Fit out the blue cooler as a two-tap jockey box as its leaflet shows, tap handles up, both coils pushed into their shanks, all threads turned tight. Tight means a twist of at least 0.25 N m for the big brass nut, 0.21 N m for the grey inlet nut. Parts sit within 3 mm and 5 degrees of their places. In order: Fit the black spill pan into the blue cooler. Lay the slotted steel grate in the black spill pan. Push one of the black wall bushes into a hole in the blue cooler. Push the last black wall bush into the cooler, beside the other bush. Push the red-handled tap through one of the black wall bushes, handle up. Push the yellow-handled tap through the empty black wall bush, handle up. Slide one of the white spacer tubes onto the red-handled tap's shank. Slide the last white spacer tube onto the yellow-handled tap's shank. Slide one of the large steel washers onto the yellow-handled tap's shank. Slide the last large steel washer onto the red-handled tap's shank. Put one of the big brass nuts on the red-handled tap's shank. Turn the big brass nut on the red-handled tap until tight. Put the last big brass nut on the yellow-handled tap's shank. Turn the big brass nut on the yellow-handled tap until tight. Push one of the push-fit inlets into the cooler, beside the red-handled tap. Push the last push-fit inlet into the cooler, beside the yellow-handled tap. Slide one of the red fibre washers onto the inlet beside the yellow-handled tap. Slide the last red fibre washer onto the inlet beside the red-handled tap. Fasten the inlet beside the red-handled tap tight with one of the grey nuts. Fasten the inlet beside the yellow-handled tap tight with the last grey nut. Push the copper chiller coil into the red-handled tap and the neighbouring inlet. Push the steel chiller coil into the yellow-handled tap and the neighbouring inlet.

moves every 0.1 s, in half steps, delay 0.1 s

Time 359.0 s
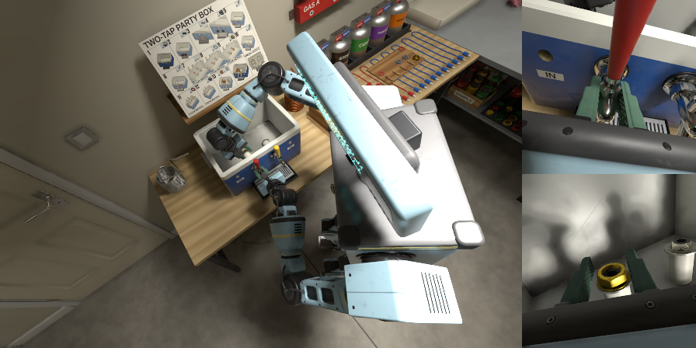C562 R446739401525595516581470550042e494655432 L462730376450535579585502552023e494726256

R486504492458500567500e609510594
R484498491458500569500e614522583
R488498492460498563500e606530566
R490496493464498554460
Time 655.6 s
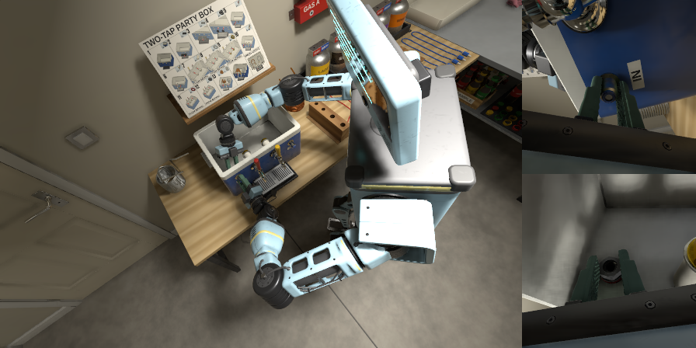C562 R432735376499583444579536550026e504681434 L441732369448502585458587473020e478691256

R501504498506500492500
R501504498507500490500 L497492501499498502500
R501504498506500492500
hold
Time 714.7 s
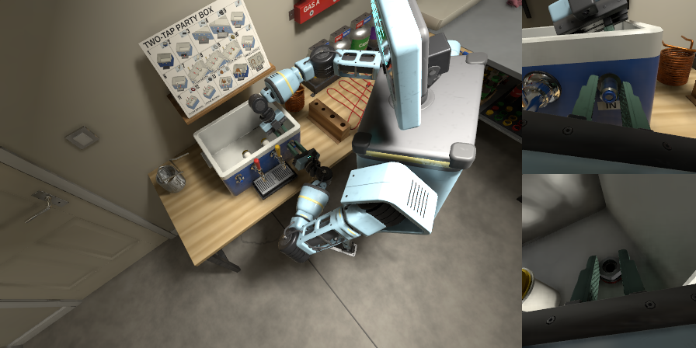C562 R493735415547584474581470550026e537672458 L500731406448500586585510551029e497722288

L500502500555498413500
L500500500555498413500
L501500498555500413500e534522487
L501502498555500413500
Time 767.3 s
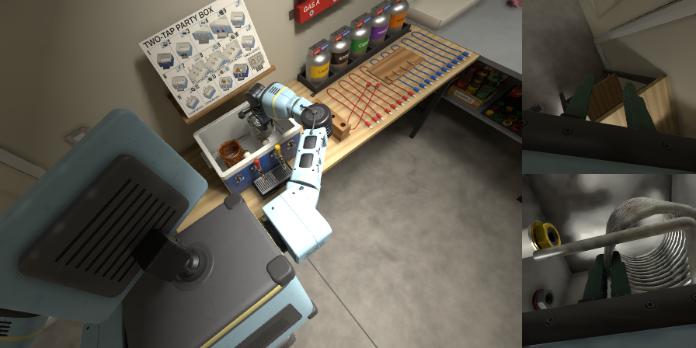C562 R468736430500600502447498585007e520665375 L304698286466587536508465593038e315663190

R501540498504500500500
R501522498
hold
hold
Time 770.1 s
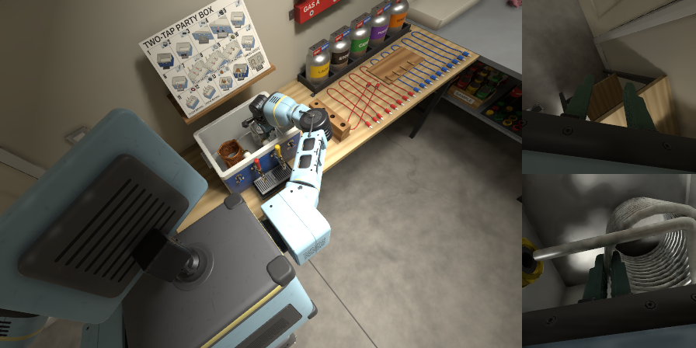C562 R469746429500600503447497585007e521668374 L304698286466587536508464593038e315663189

R507496490
R507496490
R507496490
R507496490
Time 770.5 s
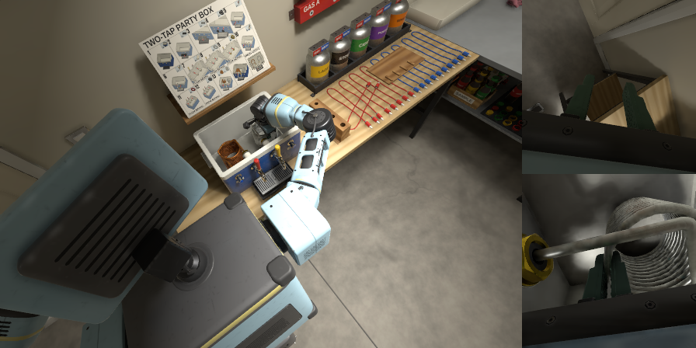C562 R471746427500600503447497585007e523668374 L304698286465587536508464593038e315663189

R506496492
R503496493
R502496495
hold
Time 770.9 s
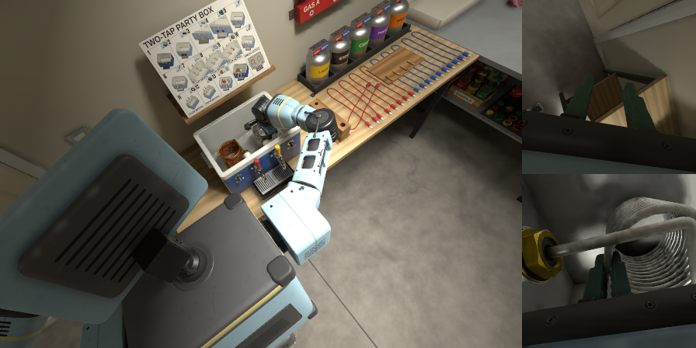C562 R472746425500600503447497585007e525667373 L304698286465587536508464593038e315663189

hold
hold
R498496499501498503500
hold
R498496499501500503500
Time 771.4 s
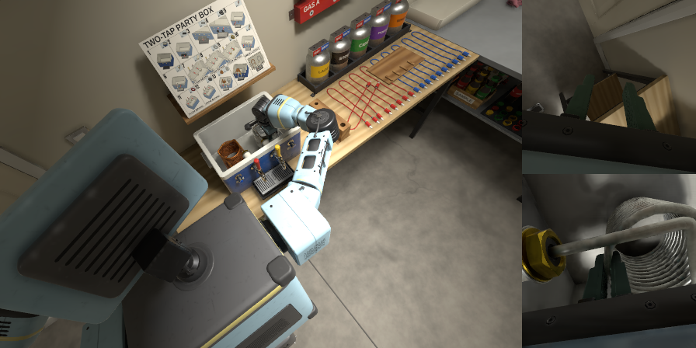C562 R472746425500600503446498584007e525668373 L304698286465587536508464593038e315663189

hold
hold
R499500502499500502520
hold
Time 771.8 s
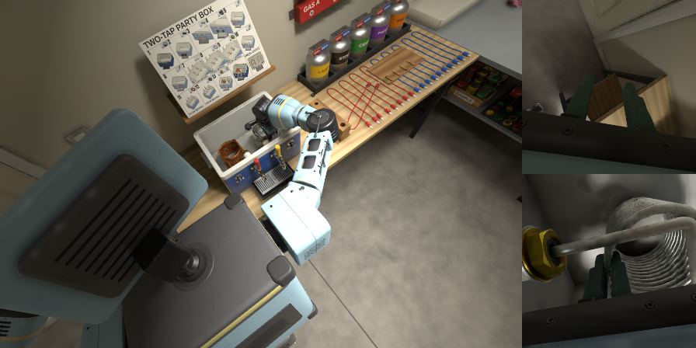C562 R472746425499600501446498584007e525668373 L304698286465587536508464593038e315663189

R499500502502500501500
hold
hold
R501500498
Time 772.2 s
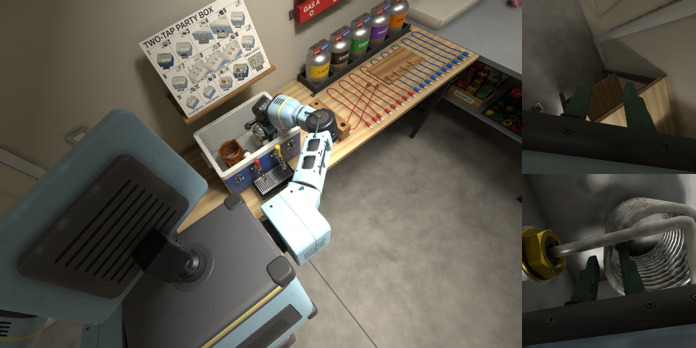C562 R472746425499600502446498584027e525668373 L304698286466587536508464593038e315663190

hold
hold
hold
R500480500
R500458500
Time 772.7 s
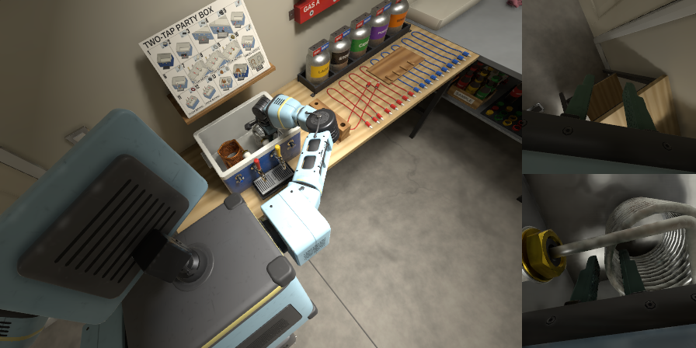C562 R472745425499600502446498584027e525667373 L304698286466587536508465593038e315663190

R500438500
R501428498501500498500
R499414493e513466495
R499404488e514462493
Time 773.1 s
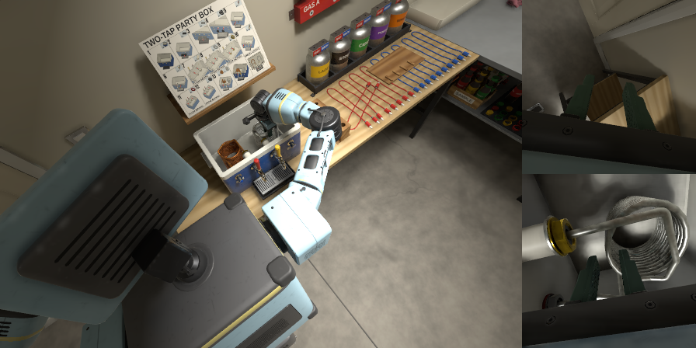C562 R472729424499600503446497584027e528662372 L304698286466587536508464593038e315663190

R500398480e518464490
R503396475
R513400466
R522404462
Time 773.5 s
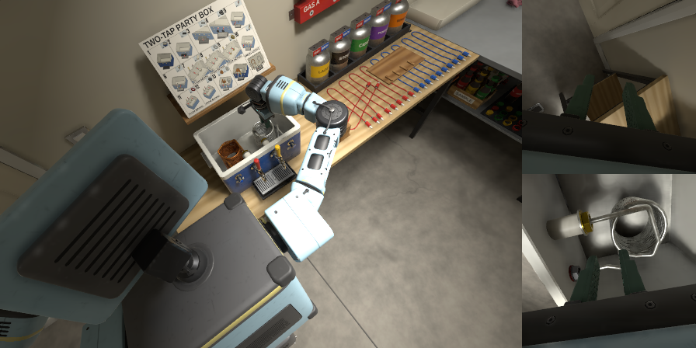C562 R472710420500600503446497584027e533655369 L304698286466587536508464593038e315663189

R528406458
R528408458
R525424465
R516448474
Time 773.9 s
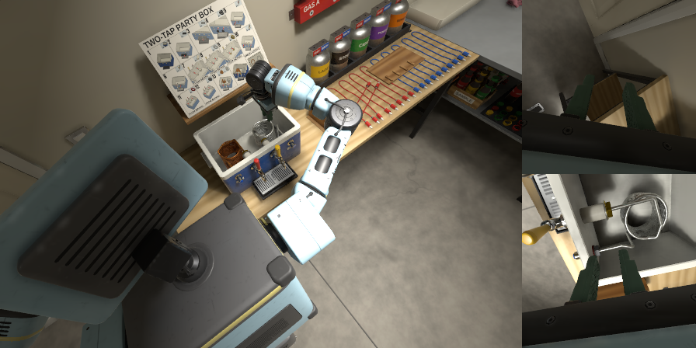C562 R479688411499600503446497584027e539651365 L304698286466587536508464593038e315663189

R508474488
R502492496
hold
hold
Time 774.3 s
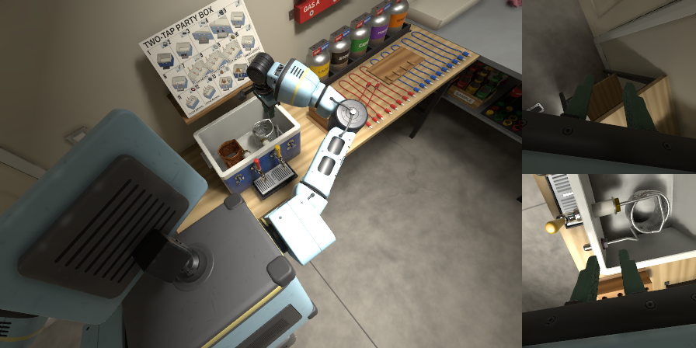C562 R480685409500600503446497584027e540651365 L304698286466587536508464593038e315663190

hold
hold
hold
hold
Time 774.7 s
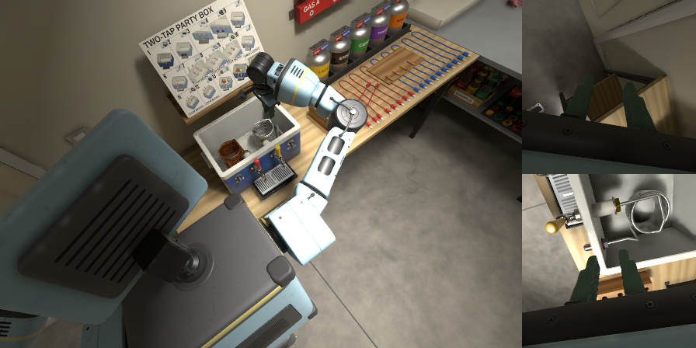C562 R480685409500600503446497584027e540651365 L304698286465587536508464593038e315663189

hold
hold
hold
hold
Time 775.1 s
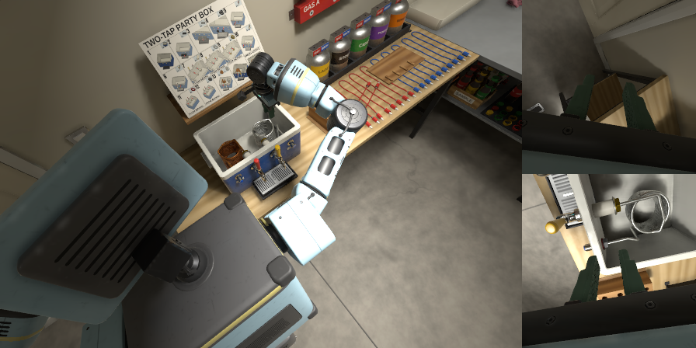C562 R480685409500600503446497584027e540651365 L304698286465587536508464593038e315663189

done
